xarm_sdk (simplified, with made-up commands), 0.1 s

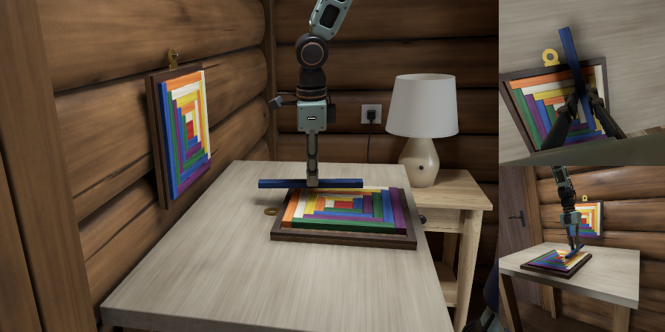R 477 -148 74, 1 -12 -99, 11 -99 12, 19. Base. Camera 375 802 403, 24 -92 -30, -97 -24 -5
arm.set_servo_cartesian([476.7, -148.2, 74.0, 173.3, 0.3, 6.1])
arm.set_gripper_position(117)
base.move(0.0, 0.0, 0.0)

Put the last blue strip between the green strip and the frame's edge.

arm.set_servo_cartesian([453.9, -98.8, 75.0, 171.9, 0.5, 4.6])
arm.set_gripper_position(82)
base.move(-0.1, -0.1, 0.0)
